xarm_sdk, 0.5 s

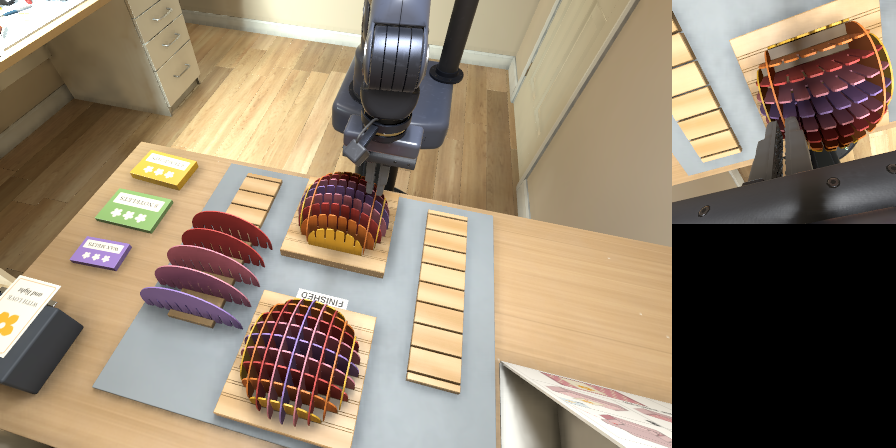R 450 53 991, 0 0 -100, -2 -100 0, 6. Base. Camera 879 85 1441, -59 -14 -80, -25 97 2
arm.set_servo_cartesian([450.1, 52.9, 990.9, -179.8, -0.1, -0.9])
arm.set_gripper_position(49)
base.move(0.0, 0.0, 0.0)

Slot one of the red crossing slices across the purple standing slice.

arm.set_servo_cartesian([481.0, -31.0, 1023.6, -179.8, 0.0, -31.5])
arm.set_gripper_position(188)
base.move(-0.1, -0.1, 0.0)
